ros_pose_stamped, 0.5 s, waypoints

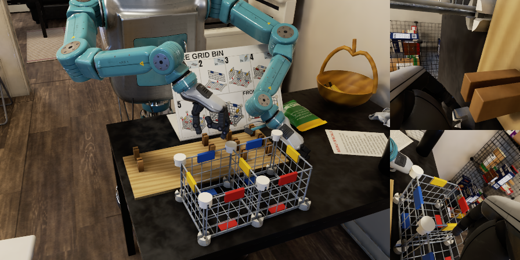R 640 -4 198, 3 3 -100, 67 74 4, 33, tips 15 13 124, 15 80 125, 6 43 74. L 611 336 23, -4 68 -74, -100 -6 0, 16, tips 15 -24 125, 15 -65 125, 7 -44 66. Camera 1319 -299 681, -79 29 -54, 34 94 0
right_pose: {position: {x: 0.6399, y: -0.0040, z: 0.1979}, orientation: {x: 0.362, y: 0.932, z: 0.018, w: 0.011}}
right_gripper: {position: 0.0333}
right_thumb: {thumb_x: 0.0154, thumb_y: 0.0134, thumb_z: 0.1244}
right_index: {index_x: 0.0149, index_y: 0.0803, index_z: 0.1254}
right_middle: {middle_x: 0.0060, middle_y: 0.0433, middle_z: 0.0743}
left_pose: {position: {x: 0.6108, y: 0.3363, z: 0.0233}, orientation: {x: -0.677, y: 0.639, z: 0.264, w: 0.251}}
left_gripper: {position: 0.0157}
left_thumb: {thumb_x: 0.0153, thumb_y: -0.0240, thumb_z: 0.1245}
left_index: {index_x: 0.0149, index_y: -0.0654, index_z: 0.1252}
left_middle: {middle_x: 0.0067, middle_y: -0.0440, middle_z: 0.0664}

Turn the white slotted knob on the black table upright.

right_pose: {position: {x: 0.6406, y: -0.0031, z: 0.1985}, orientation: {x: 0.359, y: 0.933, z: 0.017, w: 0.013}}
right_gripper: {position: 0.0344}
right_thumb: {thumb_x: 0.0155, thumb_y: 0.0127, thumb_z: 0.1243}
right_index: {index_x: 0.0148, index_y: 0.0804, index_z: 0.1254}
right_middle: {middle_x: 0.0060, middle_y: 0.0435, middle_z: 0.0739}
left_pose: {position: {x: 0.6054, y: 0.3384, z: 0.0713}, orientation: {x: -0.705, y: 0.658, z: 0.192, w: 0.183}}
left_gripper: {position: 0.0012}
left_thumb: {thumb_x: 0.0162, thumb_y: -0.0406, thumb_z: 0.1205}
left_index: {index_x: 0.0173, index_y: -0.0502, index_z: 0.1206}
left_middle: {middle_x: 0.0067, middle_y: -0.0440, middle_z: 0.0630}
